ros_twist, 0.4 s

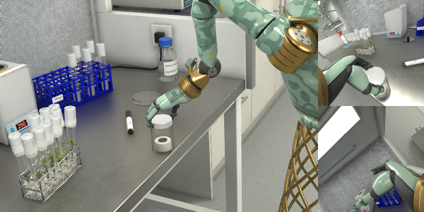R 413 -182 379, 37 93 2, 89 -37 27, 81, tips 13 -10 103, 18 89 104, 3 90 105. L 412 167 90, 37 -18 -91, -53 -84 -5, 52, tips 14 -6 104, 19 -71 105, 4 -71 105. Camera -230 1255 713, 46 -78 -42, -87 -48 -7

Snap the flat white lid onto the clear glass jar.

right_twist: {linear: {x: -0.003, y: 0.000, z: 0.001}, angular: {x: 0.00, y: 0.00, z: 0.00}}
right_gripper: {position: 0.081}
right_thumb: {thumb_x: 0.000, thumb_y: 0.000, thumb_z: 0.000}
right_index: {index_x: 0.000, index_y: 0.000, index_z: 0.000}
right_middle: {middle_x: 0.000, middle_y: 0.000, middle_z: 0.000}
left_twist: {linear: {x: -0.004, y: 0.000, z: -0.010}, angular: {x: 0.00, y: -0.01, z: 0.00}}
left_gripper: {position: 0.037}
left_thumb: {thumb_x: 0.003, thumb_y: 0.001, thumb_z: 0.002}
left_index: {index_x: 0.000, index_y: 0.000, index_z: 0.000}
left_middle: {middle_x: 0.000, middle_y: 0.000, middle_z: 0.000}
